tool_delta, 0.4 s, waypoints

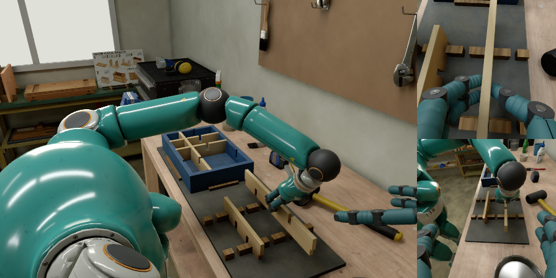R 271 332 431, -49 46 74, 86 11 50, 126, tips 0 -75 146, 12 74 147, -12 74 147. L 185 544 722, -26 82 51, 92 4 40, 5, tips 0 11 144, 12 -11 146, -12 -11 146. Base. Camera 637, -1 43 90, 100 1 0

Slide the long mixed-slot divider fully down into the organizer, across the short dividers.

R500500500 L525498476501500501495t500474485i500521489m500521489
